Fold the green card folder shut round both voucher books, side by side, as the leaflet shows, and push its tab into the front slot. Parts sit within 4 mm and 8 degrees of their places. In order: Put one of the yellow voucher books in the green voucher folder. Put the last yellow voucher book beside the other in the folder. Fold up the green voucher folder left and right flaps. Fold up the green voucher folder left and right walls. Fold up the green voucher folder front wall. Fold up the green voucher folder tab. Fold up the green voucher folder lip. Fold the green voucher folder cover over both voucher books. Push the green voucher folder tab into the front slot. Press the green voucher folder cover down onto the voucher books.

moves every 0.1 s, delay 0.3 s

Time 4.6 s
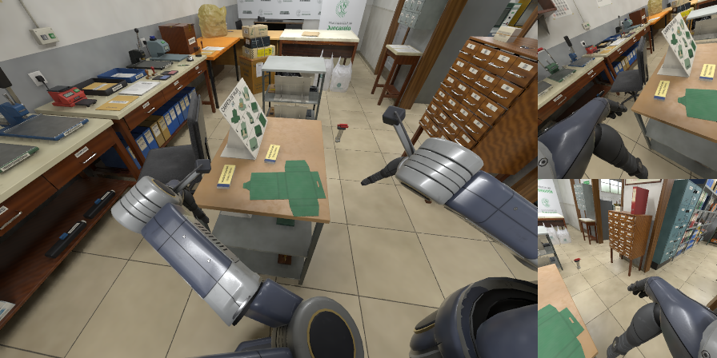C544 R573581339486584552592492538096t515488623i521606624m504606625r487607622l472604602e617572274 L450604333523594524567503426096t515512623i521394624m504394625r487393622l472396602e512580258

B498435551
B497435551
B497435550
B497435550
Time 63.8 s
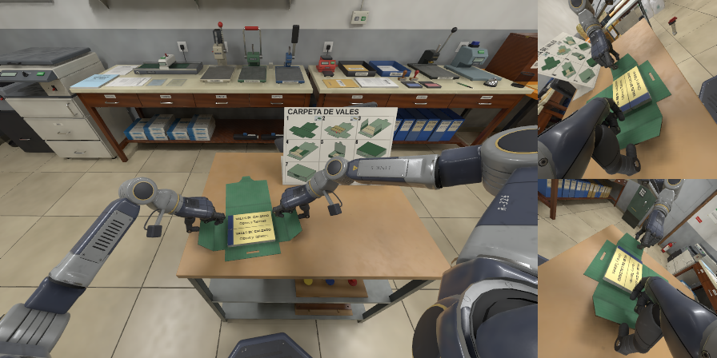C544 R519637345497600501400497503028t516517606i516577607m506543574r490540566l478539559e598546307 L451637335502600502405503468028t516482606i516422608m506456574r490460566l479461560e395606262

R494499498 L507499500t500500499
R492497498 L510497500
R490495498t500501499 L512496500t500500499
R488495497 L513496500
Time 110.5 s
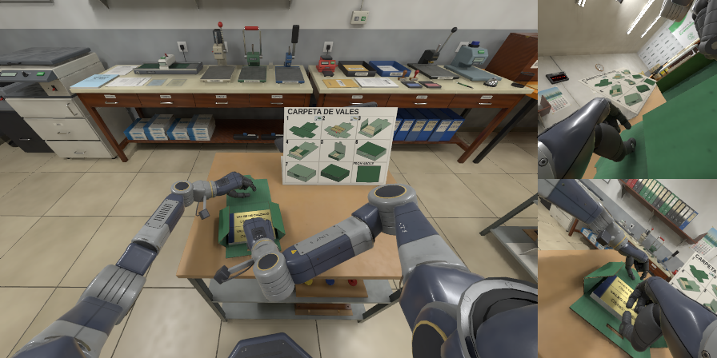C544 R487638327490593535474464590000t518536606i518558608m506543574r490540566l478539560e570587317 L483638375560575528432566470007t513468624i515436625m506456574r490460566l479461560e420612281

Lt508532502
Rt500495500i500504500
R500500496499500500500i500505500e499497502
R500500492498500500500 Lt508531501
R501501486497500499500i499502500
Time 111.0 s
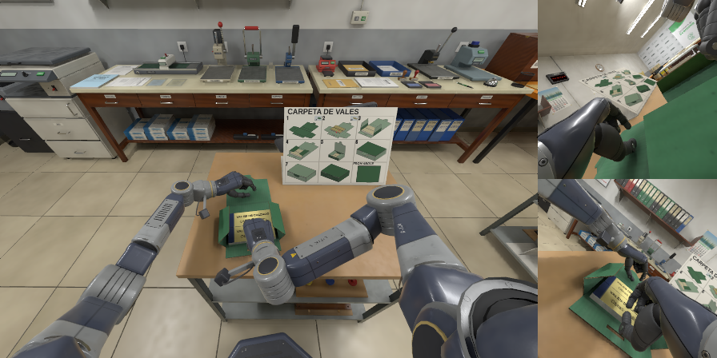C544 R487638327490593535474463589003t518534606i518560608m506543574r490540566l478539560e570587317 L483638375560575528432567470008t514469624i515436625m506456574r490460566l479461560e420612281

R501503482495500498500 Lt509531501
R501506483495500498500
R501508486496500499500
R501509491497500499500
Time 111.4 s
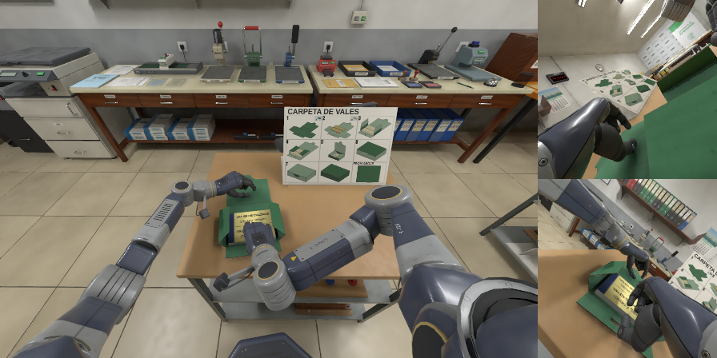C544 R488639322491595531474468591007t518531606i518563608m506543574r490540566l478539560e569589317 L483638375560575528432567470008t514469624i515436625m506456574r490460566l479461560e420612281

R501509496 Lt509532501
R500507498e500500501
R500504500
R500502500 Lt510531501
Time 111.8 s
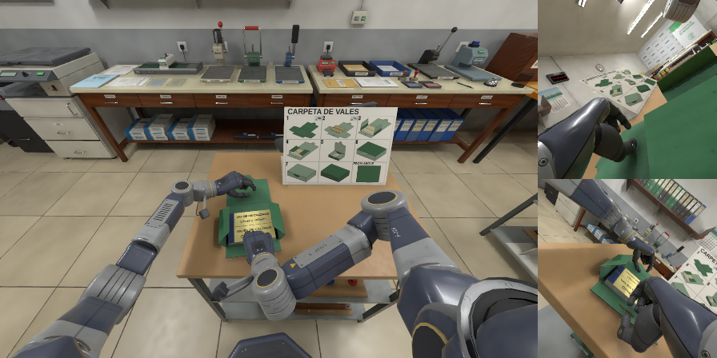C544 R488643317493596527473472592007t518531606i518563608m506543574r490540566l478539560e568591315 L483638375560575528432567470008t515469623i515436625m506456574r490460566l479461560e420612281

hold
hold
Lt509530502
hold
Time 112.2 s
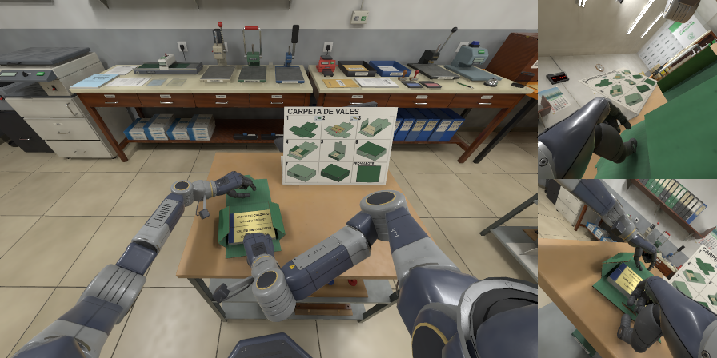C544 R488644317492596527473472592007t518531606i518563608m506543574r490540566l478539560e568591316 L483638375560575528432567470009t516470623i515436625m506456574r490460566l479461560e420612281

R500500501 Lt508530502
R500500502
R500500504 Lt507530502
R500500505 Lt507529502
R500500505
Lt506528502
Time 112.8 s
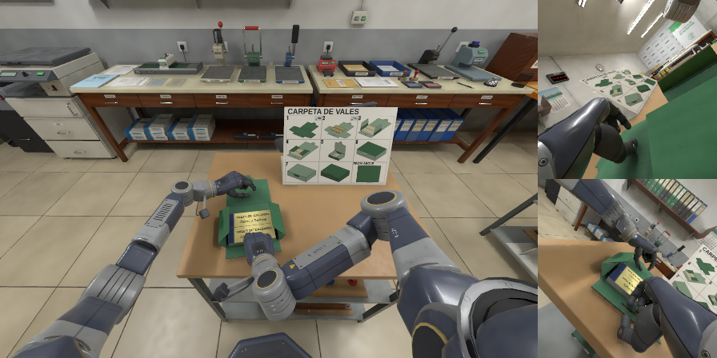C544 R488644318492596526473472592007t518531606i518563608m506543574r490540566l478539560e568591316 L483638375560575528432567470009t516470623i515436625m506456574r490460566l479461560e420612281

R500500503
Lt506527502
Rt499501500 Lt506527502
Lt505526503
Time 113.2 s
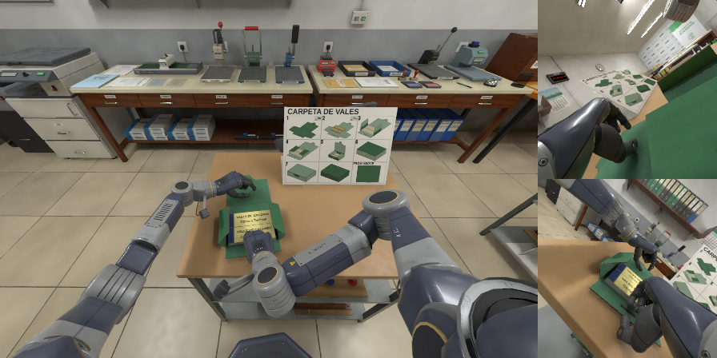C544 R488644319492596526473473592008t518530607i518563608m506543574r490540566l478539560e569590316 L483638375560575528432567470009t516470623i515436625m506456574r490460566l479461560e420612281

hold
R500499503t499502499 Lt505526503
R500498504 Lt504526502
R500495505t499503499
R500492507502500501500
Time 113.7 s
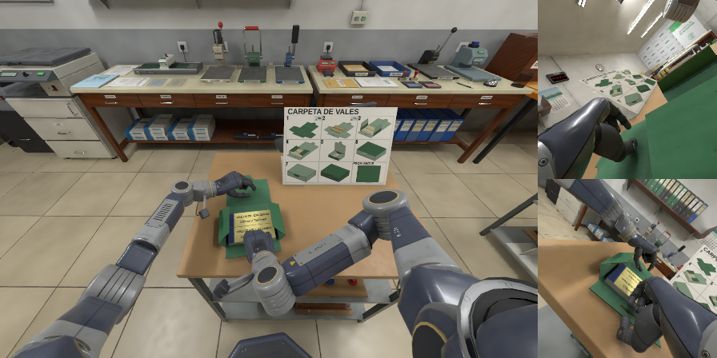C544 R488644319493596526473473592009t518529607i518563608m506543574r490540566l478539560e569590316 L483638375560575528432566470008t516469624i515436625m506456574r490460566l479461560e420612281

R499491508504500501500t499504498 Lt504527502
R499491510505501501500t499505497
R499493513506501502500t499506497e500494503 Lt504527502
R499494515507500502500t499507497 Lt504527502
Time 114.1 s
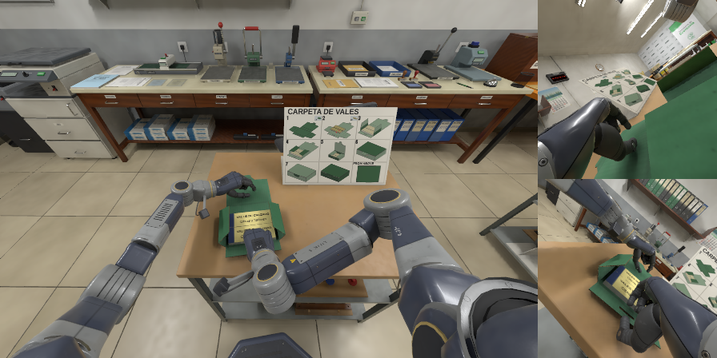C544 R488641321492596528473471592011t518528608i518563608m506543574r490540566l478539560e569589317 L483638375560575528432566470008t515469624i515436625m506456574r490460566l479461560e420612281

R499497516507500502500
R499499515505501501500t500505499
R499499511504501501500 Lt503528501
R499499508503500501500t500503500
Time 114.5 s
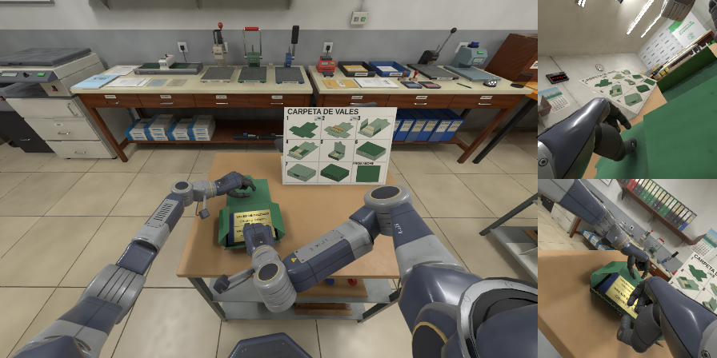C544 R487638325489593536474463589008t517531605i518563608m506543574r490540566l478539560e569587318 L483638375560575528432566470008t514469624i515436625m506456574r490460566l479461560e420612281

hold
hold
Rt500502499
hold
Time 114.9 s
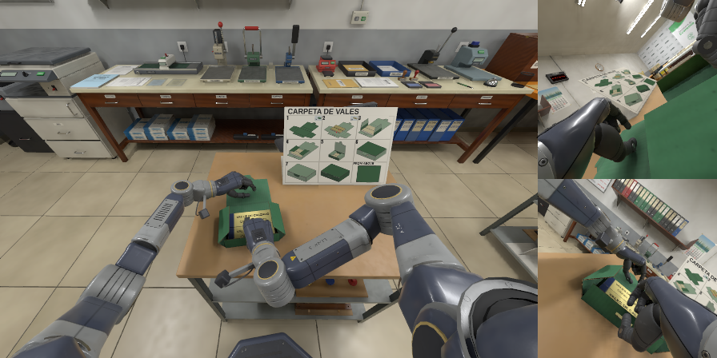C544 R487637329488591540475458587006t517533606i518563608m506543574r490540566l478539560e569587317 L483638375560575528432566470008t515469623i515436625m506456574r490460566l479461560e420612281

Rt501500500i501496500
R500500498t501499501i501495500 Lt503527503
R500500495i500499500
R500500490t500504499i500498498m500500499r500500499l501500499
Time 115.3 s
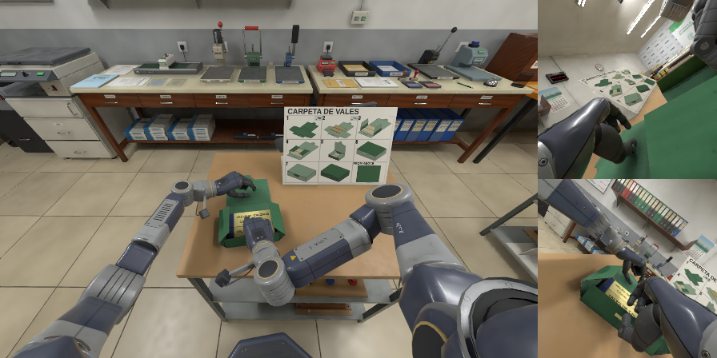C544 R487637329488591540475458587006t517533606i518563608m506543574r490540566l478539560e570587317 L483638375560575528432566470009t515470623i515436625m506456574r490460566l479461560e420612281

R500499486i500499498m500500498r500500498l501501498e493503500
R501493483t500505498i500497499m500500497r500500497e493501501
R503485484t500504499l500500498e495500501 L502512495t502527502
R505475490499500500500t500503499i500498500m500500498r500501498l500500498e501495502 L502511493
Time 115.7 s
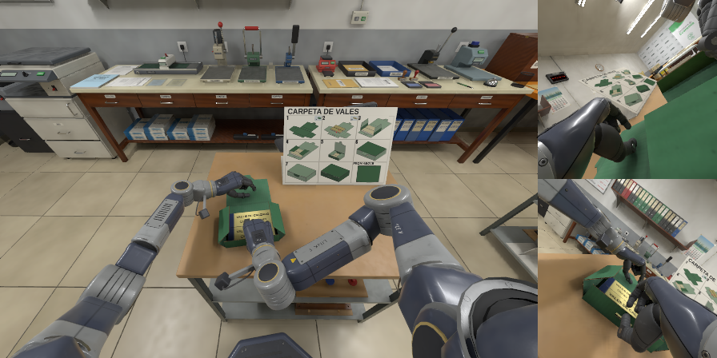C544 R487637325488591540475458587002t518534606i518559606m506543573r490540565l479539559e568588317 L483638375560575528432566470008t515469624i515436625m506456574r490460566l479461560e420612281

R507467499498501499500t500503499i500497499m500500498r500501498e507488504 L502511492
R510466512496502499500t500499502i500501502m500500504r500500503l500500503e517482502 L502511490
R511470525494502498500t500501500i500498500m500500503r500499503l500500502 L502511488t506528502
R512477536493503498500t500498502i500502502r500500502l500500502 L502511487
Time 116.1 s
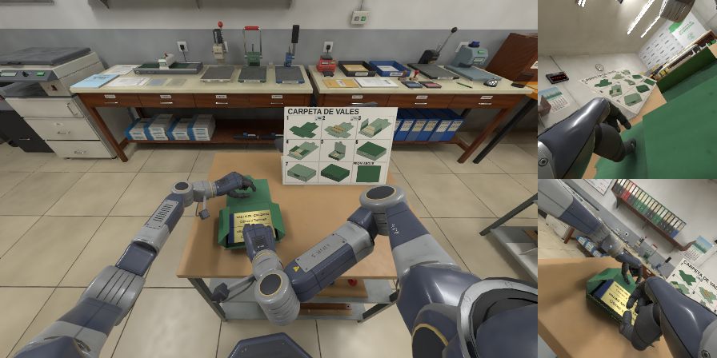C544 R489627321489591539475459588000t518538604i519556606m506543570r490541562l479540556e568586318 L483638374560575528432566470008t512469623i515436625m506456574r490460566l479461560e420612280

R511483543493504498500t500498501i500501501m500500501r500500501e527483496 L503511487
R510488547492503498500e521483496 L503510488t508528503
R508492549492503499500e515485497 L503510489t509527503
R507495550493502499500 L503508491t510527503
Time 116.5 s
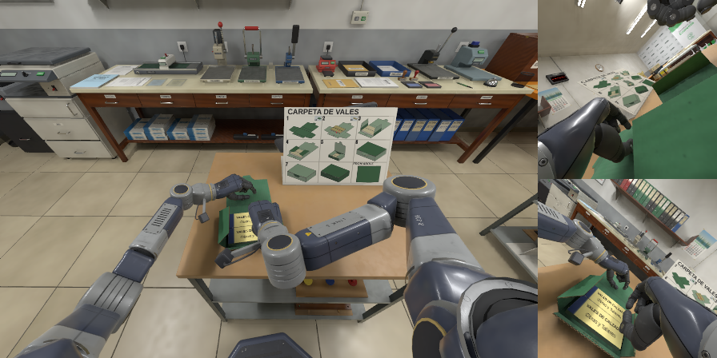C544 R494617333492595531478468592000t518538606i519557608m507543573r490540565l479540559e579578317 L483638371560575529432566470008t510469623i515436625m506456574r490460566l479461560e419615276

R506497549493501499500 L503505492
R505500547493501499500e498493502 L502500493498501500500t511526502e497498499
R504501543494501499500e493493504 L502497494t510524501e496498499
R502501533496500499500e493496504 L501496495t508520500e497499499
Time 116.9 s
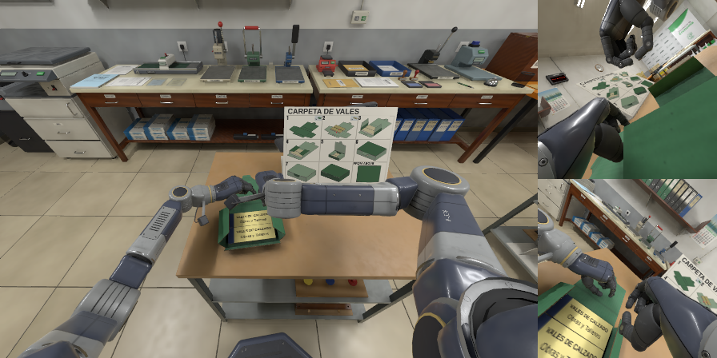C544 R497614354496598519481480596000t518536606i519557608m507543574r490540566l479540559e584572316 L484637368560575529431566470010t511471624i515436625m506456574r490460566l479461560e418616274

R501502521498500499500 L501497495t505514500
R500501509 Lt501507500
R500501501500500500500 Lt499502501
R500500499 Lt499499501
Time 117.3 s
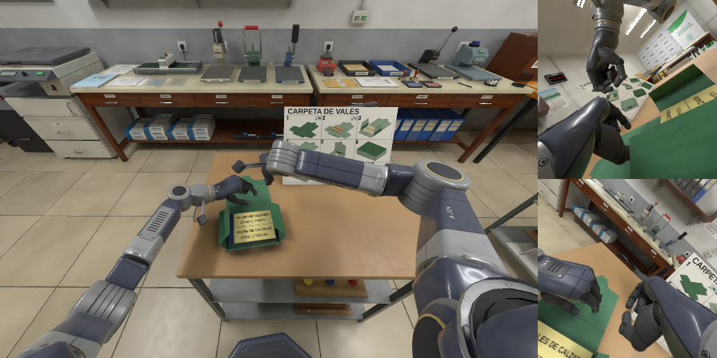C545 R499615372498599510481490598000t518536606i519557608m507543574r490540566l479540559e581570317 L484634366560575527431566469025t520486626i515436625m506456574r490460566l479461560e416615273

Lt498496500
R500500500 Lt497494500
R499502505 L501498500t497492499
R498504512499499500500 L500494501t497491499
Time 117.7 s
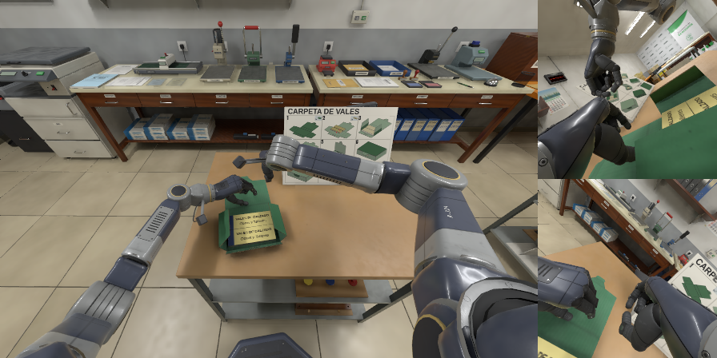C544 R499615372498599510481490598000t518536606i519557608m507543574r490540566l479540559e581570317 L484635366560576527431566469023t519484626i515436625m506456574r490460566l479461560e416615273

R496507521498498500500 L500490502501501500500t498492498
R495511529497499499500e481501507 L500489502502502500500t499494499
R494515533497502499500e476501508 L502492501504503500500
R494518534497504500500e472503508 L503496500506505499500
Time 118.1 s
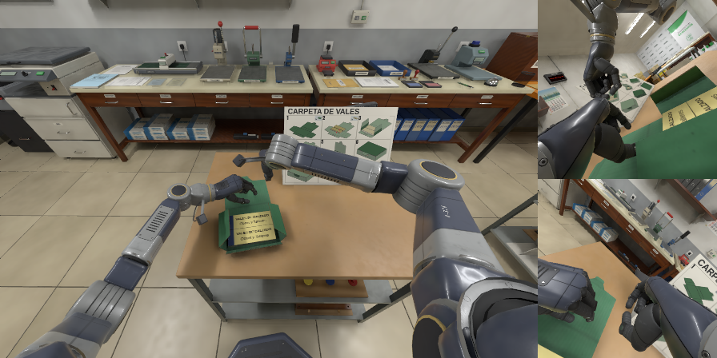C544 R498617378498600508480491598000t518536606i519557608m507543574r490540566l479540559e578571318 L484633367560575527431566470013t515474625i515436625m506456574r490460566l479461560e416614274

R494519532497505500500 L504498499507506499500
R495518529497505499500 L504499499508506500500
R496514521498504500500 L503500499506505500500
R497509514499503500500 L503500499504503499500
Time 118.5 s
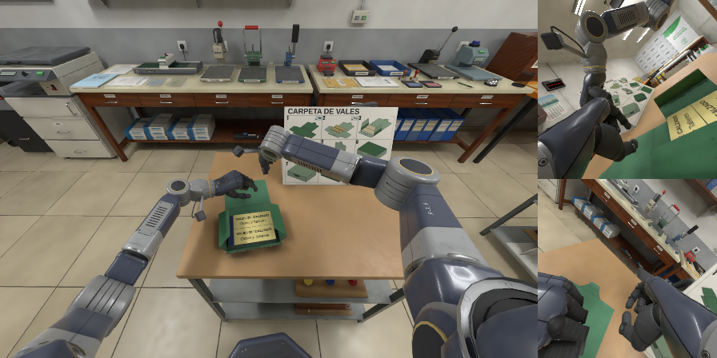C545 R496623391499600503483497599000t518536606i519557608m507543574r490540566l479540559e566572322 L485630368562573528430568478010t515471625i515436625m506456574r490460566l479461560e417613276

R499504506500502500500
hold
hold
hold
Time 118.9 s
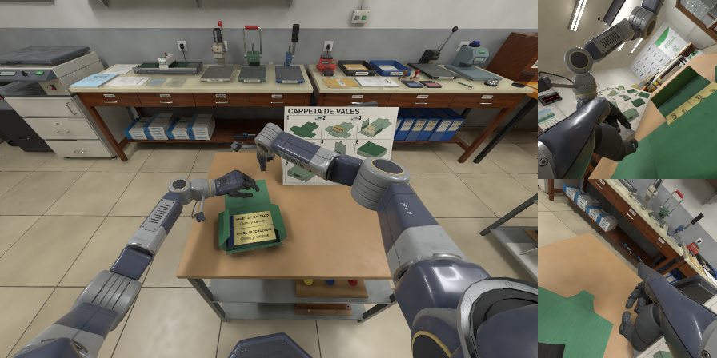C545 R494629400500600499489501599000t518536606i519557608m507543574r490540566l479540559e558573322 L487630368564570530429570488010t515471625i515436625m506456574r490460566l479461560e419613277

hold
hold
L500500498
hold
hold
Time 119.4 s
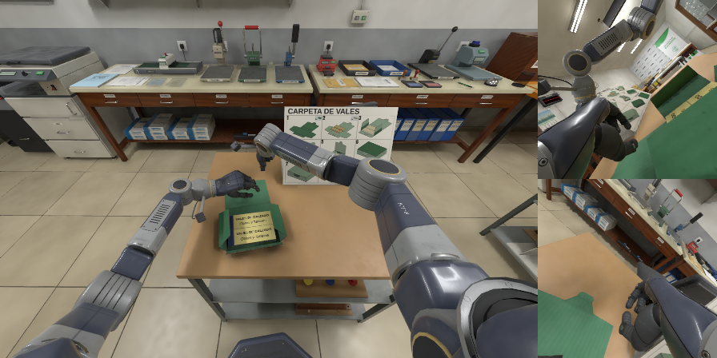C545 R494629400500600500489500599000t518536606i519557608m507543574r490540566l479540559e558573322 L487630368564570530429570488010t515471625i515436625m506456574r490460566l479461560e419613278

hold
B500500504
B500500517
R500499499 B500500529
B500500529
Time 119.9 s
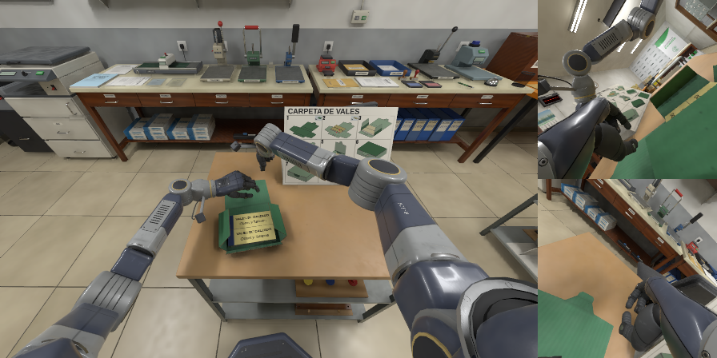C545 R494629400500600500489500599000t518536606i519557608m507543574r490540566l479540559e558573322 L487631367564570530429570488010t515471625i515436625m506456574r490460566l479461560e419613278

B500500516
hold
L502499499500501501500
hold
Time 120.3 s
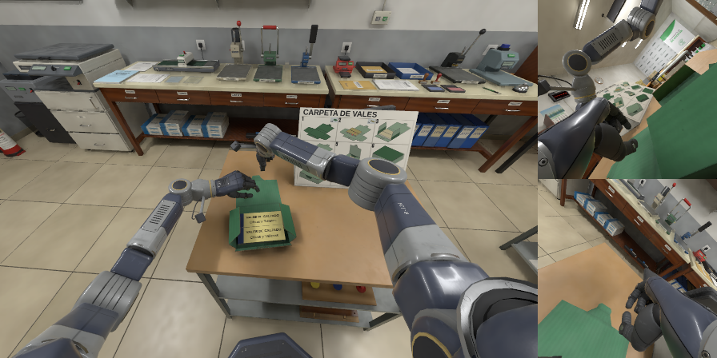C545 R494629400500600500489500599000t518536606i519557608m507543574r490540566l479540559e559573323 L487631367565570530430570488010t515471625i515436625m506456574r490460566l479461560e419613277

L500500499500500500500
L500500499
hold
hold
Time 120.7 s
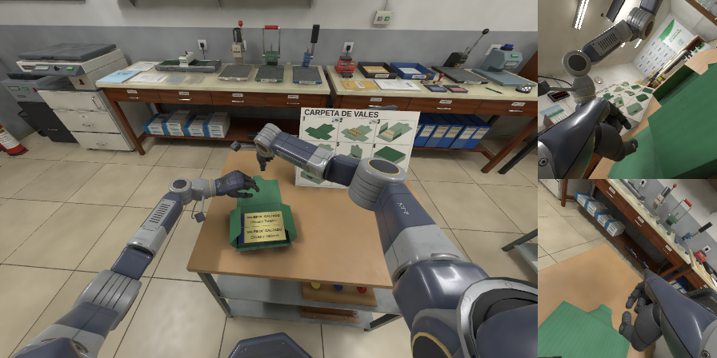C545 R494629400500600500489500599000t518536606i519557608m507543574r490540566l479540559e558573322 L487631367564571530429569489010t515471625i515436625m506456574r490460566l479461560e419613278

R498505501499500500500 L502502498499502500500
R494512503497500500500 L504505498497505500500
R491519505495500499500 L506508498495507499500
R490523507495499499500 L506510498495508499500
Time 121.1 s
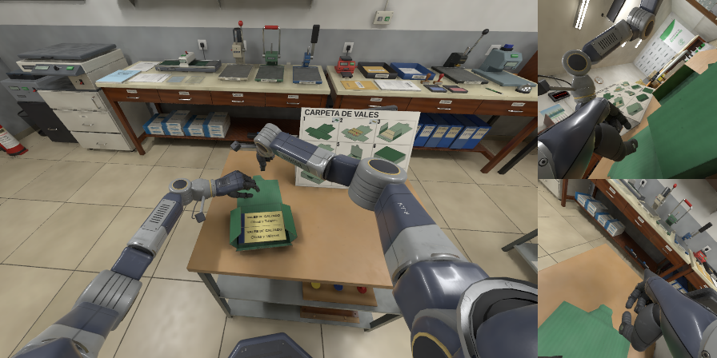C544 R493631401500600498489502599000t518536606i519557608m507543574r490540566l479540559e557574323 L487632367565571527429569489010t515471625i515436625m506456574r490460566l479461560e419612278

R492522505496499499500 L504511497496506500500
R496518501497500500500 L502509498498503500500
R499513499 L501508498
R501508499500500500500 L501508499500501500500
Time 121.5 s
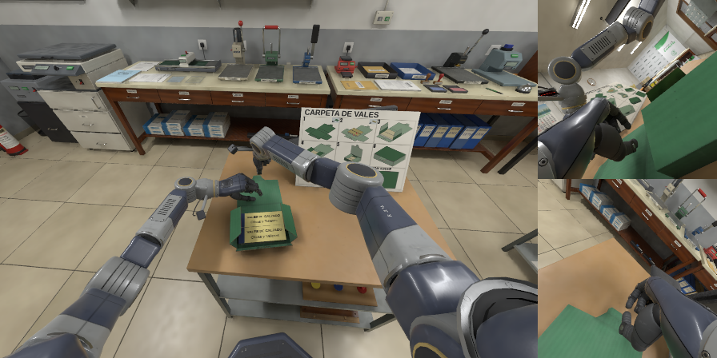C545 R490640403501600491488509599000t518536606i519557608m507543574r490540566l479540559e544577322 L489636366568572517429569491010t515471625i515436625m506456574r490460566l479461560e423609284

R501505499 L501508499t500502500
R501504498 L502507500t500505501
L502506500t500508501
Lt499510502
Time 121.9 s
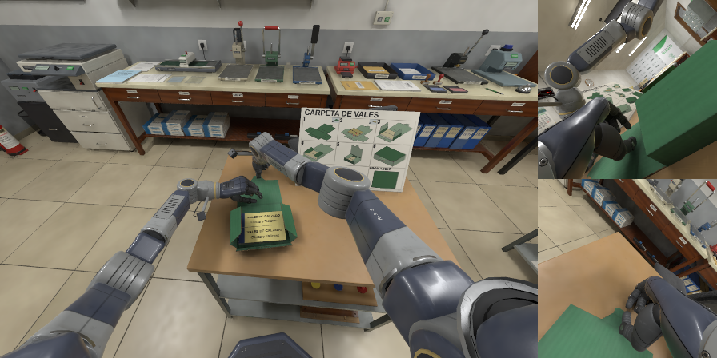C544 R489645403501599490488510599000t518536606i519557608m507543574r490540566l479540559e541578321 L489639367568571515429570492003t515464623i515436625m506456574r490460566l479461560e425608286

Lt499512503
Lt498514503
Ri499501500 Lt498515503
L502505499t498516503
L502506500t498517503
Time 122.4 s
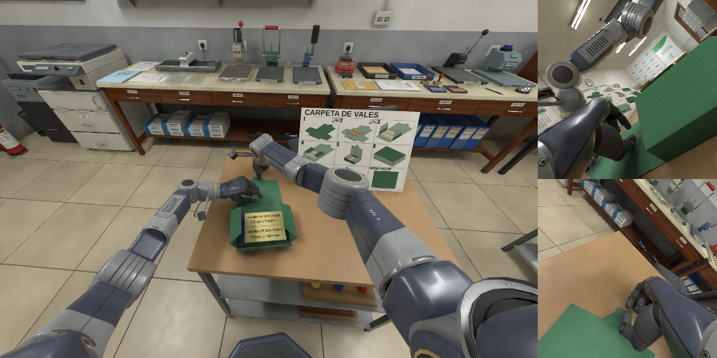C544 R489645403501599490488510599000t518536606i519557608m507543574r490540566l479540559e541579321 L489639367569571515429570492003t516464622i515436625m506456574r490460566l479461560e425608287

R501500498 L502507500t498518504
R502500497 L502508500t497519504
R502500495 L502508500t496521504
R502500494 Lt495522503
R502500495 Lt494523503
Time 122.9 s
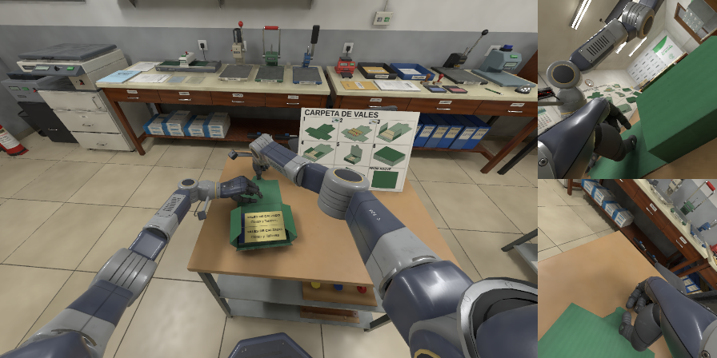C544 R490645403501599490488510599000t518536606i518558608m507543574r490540566l479540559e542579322 L490639368569571515429570492004t517465623i515436625m506456574r490460566l479461560e426607288

R502501496i500498499 Lt493524503
R502501497 Lt493525503
Ri501495499 Lt492526502
Ri501494498 Lt492527502
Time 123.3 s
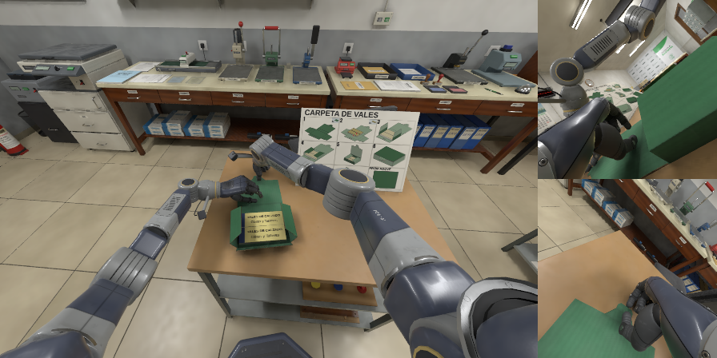C544 R490645401501600490488510599001t518536606i518561609m507543574r490540566l479540559e545579322 L490638368569571515429570492004t518465623i515436625m506456574r490460566l479461560e426607288

Lt491528502
Ri501493497 Lt491528502
R501501497i501492497 Lt490529501
R502500496 Lt490530501
R502499495i502491496 Lt489531501
R501496496i500498499
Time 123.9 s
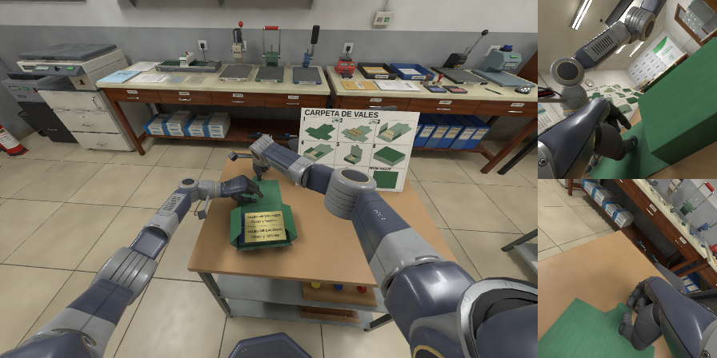C544 R490644401501600490488510599001t518536606i518561609m507543574r490540566l479540559e545579322 L490638368569571515429570492006t517467624i515436625m506456574r490460566l479461560e426607288

R500496497i500503501 Lt489531501
R501497497i499504502
R501499496
R501500495e505497501 Lt489531501
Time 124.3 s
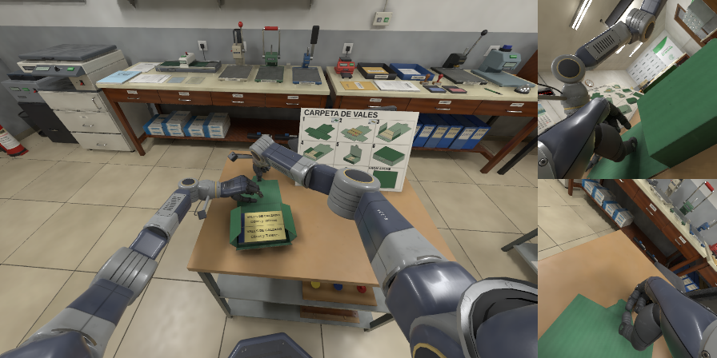C544 R490643399501599490488510599000t518536606i519555606m507543574r490540566l479540559e547579322 L490638368569571515429570492007t516468623i515436625m506456574r490460566l479461560e426607288

R501502494 Lt489531501
R501503495 L500512501
R501504495 Lt489531500
R501502497
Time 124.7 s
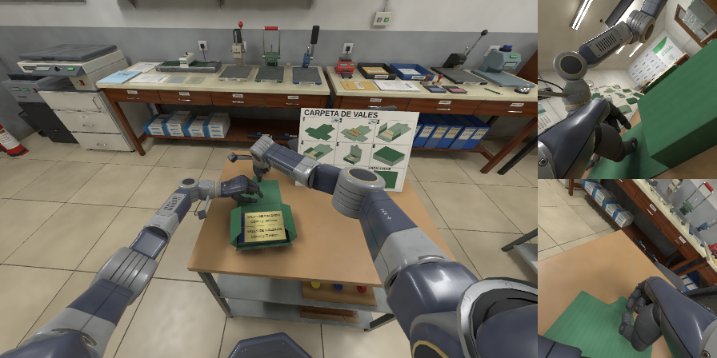C544 R490643397501600490488510599000t518536606i518557608m507543574r490540566l479540559e550579323 L490638368569571515430571492008t516469624i515436625m506456574r490460566l479461560e426607289

R501501498 Lt488532500
hold
hold
hold
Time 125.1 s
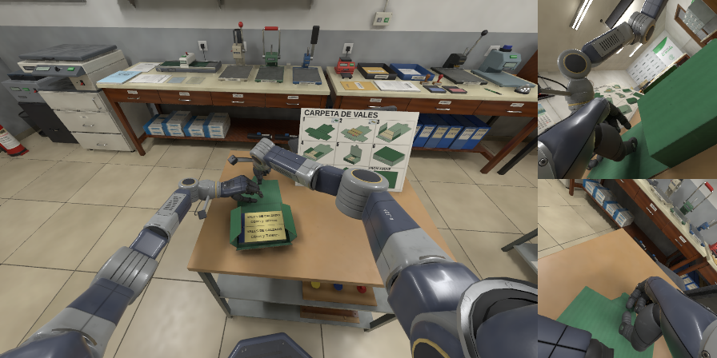C544 R490644395501600490488510599000t518536606i518557608m507543574r490540566l479540559e552580322 L490638368569571514430570492008t516469624i515436625m506456574r490460566l479461560e426607289

hold
R500501501
R500501502 Lt487532500
hold
Lt487533500
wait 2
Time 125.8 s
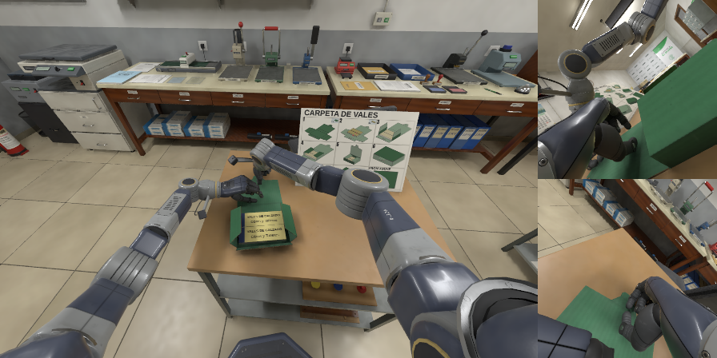C544 R490644396501599490488510599000t518536606i518557608m507543574r490540566l479540559e551580322 L490638368569571514429570492008t516469624i515436625m506456574r490460566l479461560e426607289

R500497500t500492501i499508500
R499495500t500491502 Lt487532500
R499494503501500500500
R499494507502500500500t500498499
R499498512503500501500i500501500
R498503514503500501500
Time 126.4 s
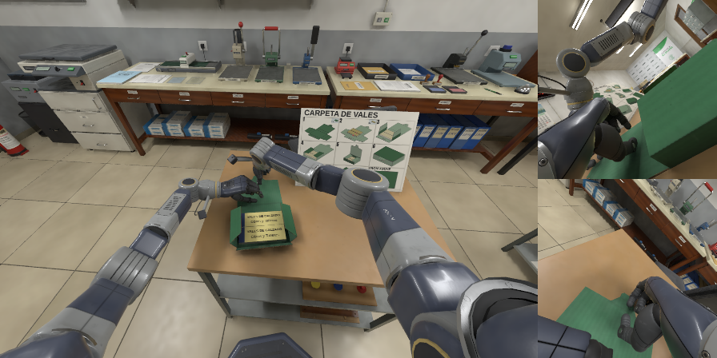C544 R490643396501600490488510599010t518529608i518564608m507543574r490540566l479540559e551579323 L490638368569571514429570492008t516469624i515436625m506456574r490460566l479461560e426607289

R498507511503500500500
R500509507503500500500
R500510503
R500509501 Lt487531500
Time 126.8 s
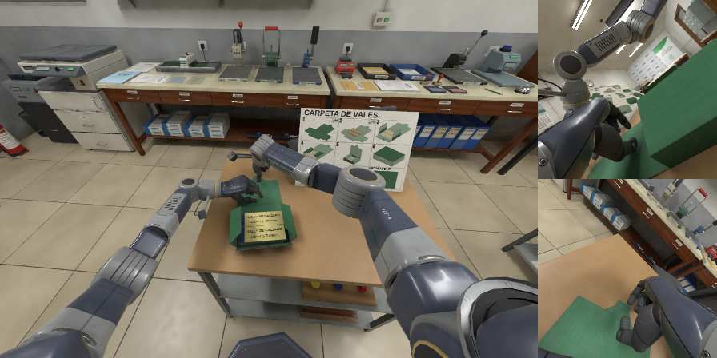C544 R489643402501600495488505599011t518528606i518566608m507543574r490540566l479540559e548579323 L490638368569571514429570492008t516469624i515436625m506456574r490460566l479461560e426607289

R501507500
R501506500 Lt487531500
R501506500 Lt487531500
hold
